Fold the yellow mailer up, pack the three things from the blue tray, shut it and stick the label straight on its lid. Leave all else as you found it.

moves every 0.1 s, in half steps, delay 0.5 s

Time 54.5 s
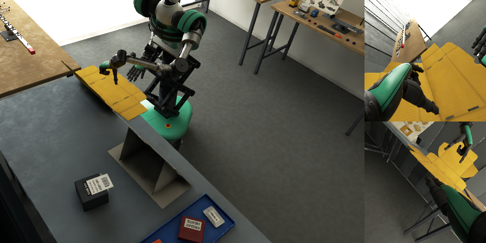C544 R469826678487595471462468413029t556604574i527643597m504653602r483645597l460623585e486786798 L430779618493600495573501432072t516512623i515395623m506456575r490459567l479460561e528753620

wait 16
R503514497497500501500e491502500 L501534503504502495500e499504502
R505528493497502503500e484506497 L505570504506504492500
R499530487497502503500e485512489 L505590504507504490500
R490520478497502501500e489514480 L503588503506502492500
R481512474 L504586502504502495500
R475502472 L504582502
R473500473 L502564501
R475494476 L500542500
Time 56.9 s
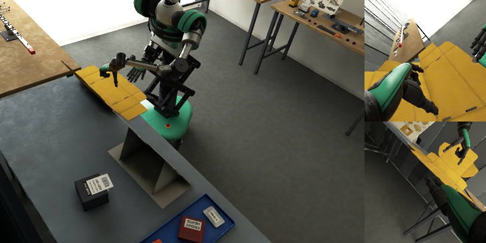C544 R469829677486594470461467414029t556604574i527643597m504653602r483645597l460623585e484787798 L431786618496600497572501431072t515512623i515394623m506456574r490460566l479461560e527754620

R484470487 L500530500
R495444496503500497500 L502530501
R498430499506500496500 L503530499
R491428492509500495500r499501499e485514474 Lt500497501
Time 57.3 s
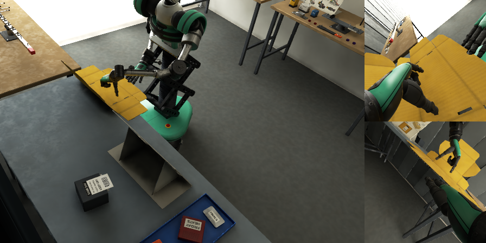C544 R466832672485594469461466415029t556604574i527643597m504653602r483645597l460623585e481790793 L431804619500600500571500430072t515512623i515394623m506456574r490460566l479461560e526760624

R482428481511500494500m500502498e462522453
R475430476516500494500m500502497r499503497e452528431 Lt500496501
R471434472522500490500r500502497e443528405
R469440467528498486500m500503496r499505494e433522384 Lt500495502
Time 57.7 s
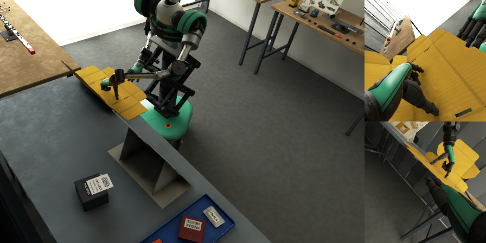C544 R463827669486594470460467414029t556604574i527643597m504653603r483644598l460623585e479792790 L431808619499600500571501430074t515514622i515395624m506456574r490460566l479461560e526761625

R467448466532498486500m500506493r499506493e432508375
R467456466534498487500m500507492r499506494e438496377 Lt500494502i501500500
R467464466533500484500m500507492r500505494e444484384 Lt500494502i501502500
R469472465533500484500e445476391 L503530499i501503501
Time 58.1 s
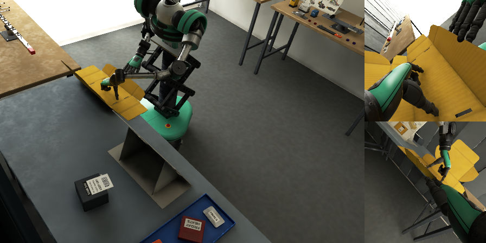C544 R460812667491598481459479411027t556604574i527643597m504649606r483641602l460623585e470797776 L431808619499600500571501430074t515515622i515395624m506456574r490460566l479461560e526762625

R468480462535500485500r500500499e447468401 Lt501493502i502504502
R471486466530500487500m499506494e450464419 Li502506502
R490496489508500497500r500499500e452482486 Li502507502
R508500517483500508500r500499500e449498548 Lt500492502i501508502
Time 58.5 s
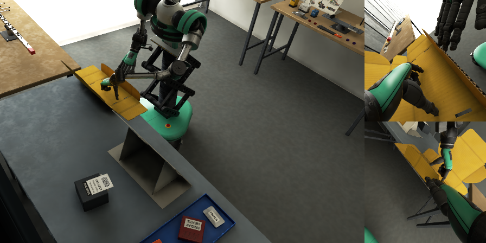C544 R455803663500600501458501409028t556604574i527643597m505651604r482644599l460623585e460798758 L431808619499600500571501430074t515514622i515395623m506456574r490460566l479461560e526762625

R507472540482498507500m499504495r500503496e437494553 Lt500491503i501510503
R488440547490492502500e442484527 Lt500490503i501511503
R446442540496486500500 Li501512503
R411464529496484500500m499499501 Lt500489503i501513503
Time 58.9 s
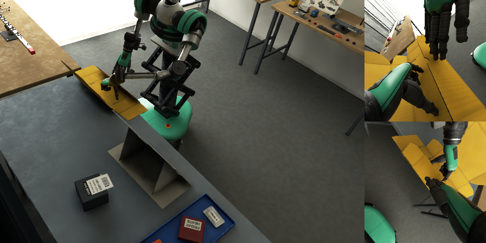C544 R451798658510597523460526412029t556604574i527643597m505653602r483643600l460623585e450792738 L431808619498600500571501430074t515514622i515395624m506456574r490460566l479461560e526762625

R391478525493482501500m500498503r499503496 L505532498500500496500t500489503i501513503
R386484522493480501500 Lt500488503
R386486520492480503500
R394486517492480503500
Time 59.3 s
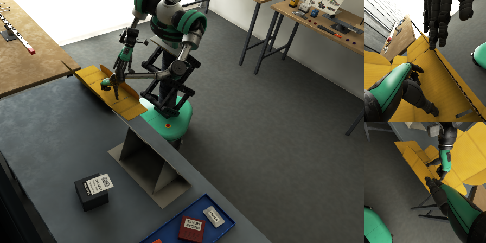C544 R450790666505599514463515408032t556604574i527643597m504658597r483642602l460623585e436790746 L431808619498600500571501430074t515515622i515396624m506456574r490460566l479461560e526762625

R430490511495488502500 Lt501489503
Lt501490502
Lt500491502
Lt500492502i502512503
